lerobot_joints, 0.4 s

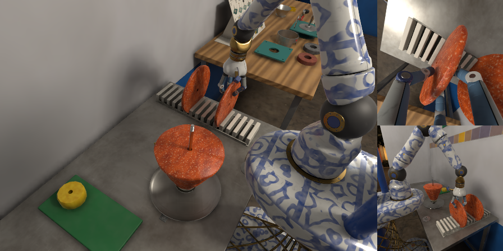R joints 26 33 -7 114 6 35 -36, 417 -223 178, -1 0 -100, 100 -2 -1, 26, tips 0 -21 147, 18 10 147, -18 11 147. Torso joints 591. Base. Camera 173 558 767, 33 -62 -71, -85 -53 7
{"j1.pos": 26.2, "j2.pos": 32.5, "j3.pos": -6.9, "j4.pos": 113.5, "j5.pos": 6.3, "j6.pos": 34.7, "j7.pos": -36.3, "grip.pos": 18, "thumb_x.pos": 0.0, "thumb_y.pos": -21.1, "thumb_z.pos": 146.6, "index_x.pos": 17.9, "index_y.pos": 10.2, "index_z.pos": 146.8, "middle_x.pos": -18.1, "middle_y.pos": 10.5, "middle_z.pos": 146.8, "t1.pos": 591.4, "forward.pos": 0.0, "left.pos": 0.0, "turn_left.pos": 0.0}

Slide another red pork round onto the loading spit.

{"j1.pos": 26.5, "j2.pos": 34.3, "j3.pos": -6.6, "j4.pos": 113.7, "j5.pos": 6.6, "j6.pos": 32.7, "j7.pos": -36.5, "grip.pos": 19, "thumb_x.pos": 0.0, "thumb_y.pos": -21.4, "thumb_z.pos": 146.9, "index_x.pos": 18.1, "index_y.pos": 10.5, "index_z.pos": 146.9, "middle_x.pos": -18.3, "middle_y.pos": 10.8, "middle_z.pos": 146.9, "t1.pos": 591.4, "forward.pos": 0.0, "left.pos": 0.0, "turn_left.pos": 0.0}
